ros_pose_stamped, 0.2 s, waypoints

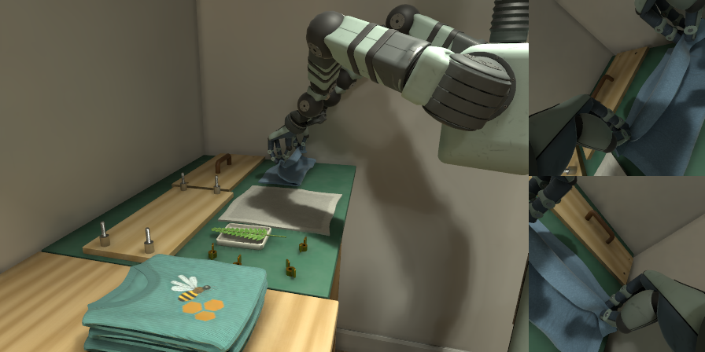R 640 -170 72, 3 0 -100, 96 29 3, 2, tips 13 23 104, 16 37 104, 6 38 106, -11 38 102. L 593 -11 69, 3 0 -100, -100 -7 -3, 0, tips 13 -30 104, 17 -41 105, 3 -42 104, -10 -39 103. Base. Camera -60 889 378, 59 -74 -31, -78 -62 -1
right_pose: {position: {x: 0.6404, y: -0.1698, z: 0.0719}, orientation: {x: 0.598, y: 0.801, z: 0.012, w: 0.013}}
right_gripper: {position: 0.0017}
right_thumb: {thumb_x: 0.0132, thumb_y: 0.0233, thumb_z: 0.1042}
right_index: {index_x: 0.0163, index_y: 0.0374, index_z: 0.1037}
right_middle: {middle_x: 0.0058, middle_y: 0.0379, middle_z: 0.1056}
right_ring: {ring_x: -0.0107, ring_y: 0.0383, ring_z: 0.1023}
left_pose: {position: {x: 0.5931, y: -0.0109, z: 0.0692}, orientation: {x: -0.731, y: 0.682, z: -0.010, w: 0.010}}
left_gripper: {position: 0.0000}
left_thumb: {thumb_x: 0.0134, thumb_y: -0.0305, thumb_z: 0.1038}
left_index: {index_x: 0.0172, index_y: -0.0412, index_z: 0.1052}
left_middle: {middle_x: 0.0031, middle_y: -0.0424, middle_z: 0.1038}
left_ring: {ring_x: -0.0104, ring_y: -0.0386, ring_z: 0.1026}
base: {forward: 0.0000, left: 0.0000, turn_left: 0.000}

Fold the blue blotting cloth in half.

right_pose: {position: {x: 0.6702, y: -0.1564, z: 0.0406}, orientation: {x: 0.598, y: 0.801, z: 0.014, w: 0.015}}
right_gripper: {position: 0.0000}
right_thumb: {thumb_x: 0.0146, thumb_y: 0.0407, thumb_z: 0.0989}
right_index: {index_x: 0.0166, index_y: 0.0296, index_z: 0.0999}
right_middle: {middle_x: 0.0045, middle_y: 0.0324, middle_z: 0.1027}
left_pose: {position: {x: 0.6240, y: 0.0017, z: 0.0385}, orientation: {x: -0.730, y: 0.683, z: -0.012, w: 0.011}}
left_thumb: {thumb_x: 0.0139, thumb_y: -0.0464, thumb_z: 0.0978}
left_index: {index_x: 0.0162, index_y: -0.0285, index_z: 0.1000}
left_middle: {middle_x: 0.0034, middle_y: -0.0414, middle_z: 0.1033}
left_ring: {ring_x: -0.0104, ring_y: -0.0385, ring_z: 0.1026}
